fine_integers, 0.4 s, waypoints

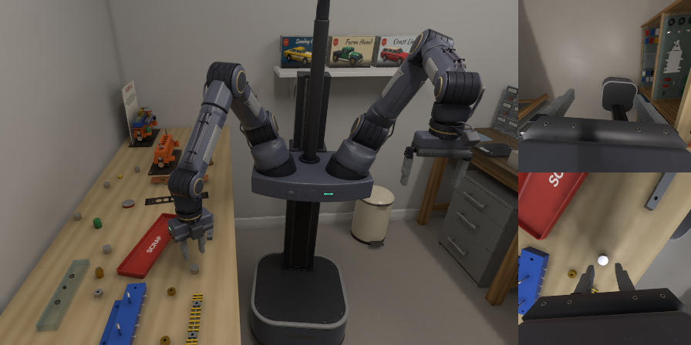R 519 -360 76, 0 0 -100, -64 77 0, 38. L 495 238 321, 0 0 -100, 0 -100 0, 110. Base. Camera 1193 -133 697, -88 -6 -47, -7 100 1
51907,-36024,7575,10742,-29503,31,3800,49494,23766,32091,31416,2,-25,11000,0,0,0

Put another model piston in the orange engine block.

52205,-36269,2503,10747,-29502,40,3800,49493,23782,32087,31414,2,-9,11000,1,0,-1
